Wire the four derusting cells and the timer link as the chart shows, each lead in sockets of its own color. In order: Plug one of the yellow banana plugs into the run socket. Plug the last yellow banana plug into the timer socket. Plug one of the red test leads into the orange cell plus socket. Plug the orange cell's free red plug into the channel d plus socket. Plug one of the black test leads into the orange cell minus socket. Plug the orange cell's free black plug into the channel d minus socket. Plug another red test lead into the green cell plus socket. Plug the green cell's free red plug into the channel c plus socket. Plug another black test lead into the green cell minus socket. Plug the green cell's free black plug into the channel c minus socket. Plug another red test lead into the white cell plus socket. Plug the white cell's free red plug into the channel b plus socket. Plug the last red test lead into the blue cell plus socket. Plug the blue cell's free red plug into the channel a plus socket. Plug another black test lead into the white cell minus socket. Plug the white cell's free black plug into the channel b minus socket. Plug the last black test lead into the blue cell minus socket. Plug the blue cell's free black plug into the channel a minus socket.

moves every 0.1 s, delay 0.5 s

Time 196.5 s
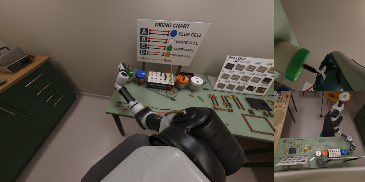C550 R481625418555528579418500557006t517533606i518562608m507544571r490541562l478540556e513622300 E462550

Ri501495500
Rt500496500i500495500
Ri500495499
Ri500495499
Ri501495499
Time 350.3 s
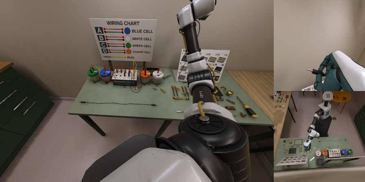C550 R587537421507576564569450552000t517535606i519555607m506545563r490542556l478542551e574576325 E468550

R483448476516494509500
R477454471513493509500
R469463467509491508500
R463473463506491506500
R461483462502490504500
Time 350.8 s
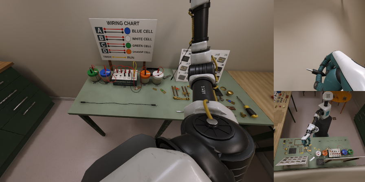C550 R585509417493555583575448541000t517535606i519555607m506545563r490542556l478542551e572567329 E468550

R462490462500491503500
R467496466498492502500
R471499470497493501500
R477501475497495500500
R483501480498496500500
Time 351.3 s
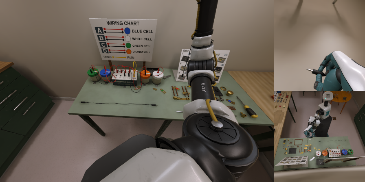C550 R572491402476538589576451542000t517535606i519555607m506545563r490542556l478542551e569563331 E468550

R489500487
hold
hold
hold
hold
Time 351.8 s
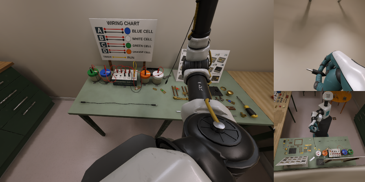C550 R558490388466540585573454551000t517535606i519555607m506545563r490542556l478542551e564563333 E468550

hold
hold
R497497498
hold
hold
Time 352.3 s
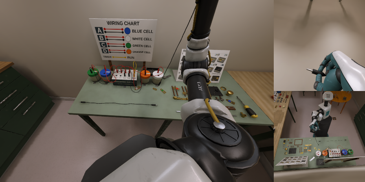C550 R557491386464541584572454553000t517535606i519555607m506545563r490542556l478542551e564563333 E468550

hold
hold
hold
hold
hold
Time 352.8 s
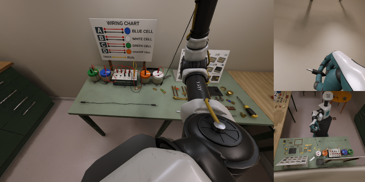C550 R556490386464541584572454552000t517535606i519555607m506545563r490542556l478542551e563562334 E468550

hold
hold
hold
R491497495501497500500
R482497491502494499500
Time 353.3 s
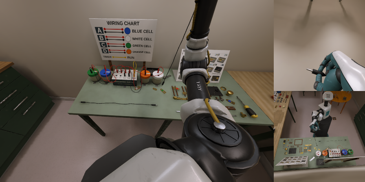C550 R556491386464541584572454553000t517535606i519555607m506545563r490542556l478542551e563562334 E468550

R473498485503492499500
R466498481504490499500
R459498478504487499500
R454499475505484499500
R448500472505482499500
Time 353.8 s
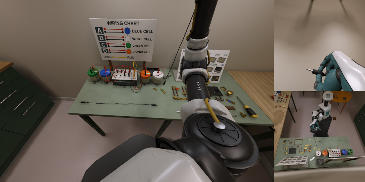C550 R555490385462540584571454554000t517535606i519555607m506545563r490542556l478542551e563563334 E468550

R444501472504479499500
R439500474504476500500
R437499478503474501500
R435497483502473503500
R435494487500471504500
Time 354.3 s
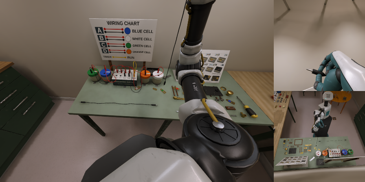C550 R537491376447535577558449563000t517535606i519555607m506545563r490542556l478542551e558565335 E468550

R434493490499470505500
R434493492498470506500
R434497493495470507500
R435503493493470507500
R441518494491474503500
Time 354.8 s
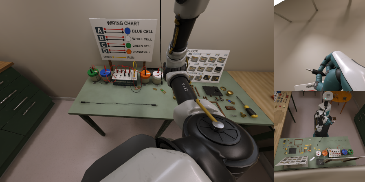C550 R507491365420530552530446579000t517535606i519555607m506545563r490542556l478542551e544569337 E468550

R450534495490478499500
R467549496490486492500t502515491r500501500
R483558497492492487500
R502559499498499482500
R516558501503503477500
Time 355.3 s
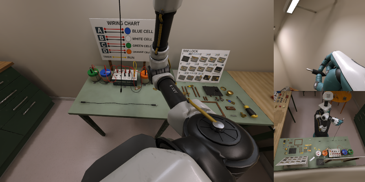C550 R476491360403523505493453588000t517535606i519555607m506545563r490542556l478542551e526572336 E468550

R530552503508506473500
R538546505511507472500
R543541507513509471500
R544540509513509472500
R541543511512510473500
